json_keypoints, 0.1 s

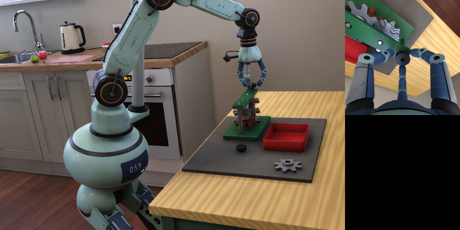R 325 398 170, 0 0 -100, -27 96 0, 43, tips 0 -29 147, 26 15 147, -26 15 146. Base. Camera 1054 -973 587, -61 73 -31, 79 60 -12
{"arm": {"points": [324.4, 397.9, 290.1, 333.2, 367.7, 170.0, 315.9, 428.8, 170.1], "thumb": [0.0, -29.3, 146.8], "index": [25.7, 14.8, 146.6], "middle": [-26.1, 15.0, 146.2]}, "base": [0.0, 0.0, 0.000]}

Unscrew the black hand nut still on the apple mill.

{"arm": {"points": [325.1, 397.4, 290.0, 316.6, 367.1, 169.8, 332.5, 429.3, 170.2], "thumb": [0.0, -30.1, 146.3], "index": [26.0, 15.1, 146.7], "middle": [-26.2, 15.1, 146.1]}}
